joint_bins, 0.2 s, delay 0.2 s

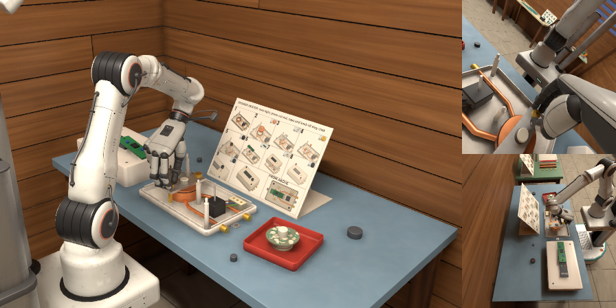R joints -24 22 95 -37 124 146, 437 176 79, -1 0 -100, -97 -24 1, 20, tips 20 45 176, 33 86 177, 9 87 178, -14 59 80, -31 60 72. Torso joints 441. Base. Camera -384 -929 787, 64 65 -41, 71 -70 2

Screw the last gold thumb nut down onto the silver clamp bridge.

108 113 148 105 101 89 60 129 128 129 128 128 129 128 130 128 128 128 130 128 127 132 128 128 128 128
